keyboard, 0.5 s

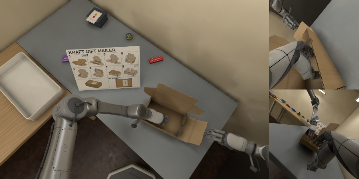R 423 925 54, -38 90 21, -80 -44 41, 79, tips 11 3 134, 24 100 136, 6 97 135, -11 98 131. L 124 1009 190, 13 95 28, -93 2 37, 72, tips 12 -12 133, 24 -107 134, 6 -93 135, -12 -94 131. Base. Camera 1026, -1 93 35, 100 2 0

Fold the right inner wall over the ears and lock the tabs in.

R> d2 f36 s2 x11 thumb 0 6 0 index 0 -5 0 middle 0 -4 0 ring 0 -3 0 L> x3 thumb 0 -1 0 index 0 -1 0
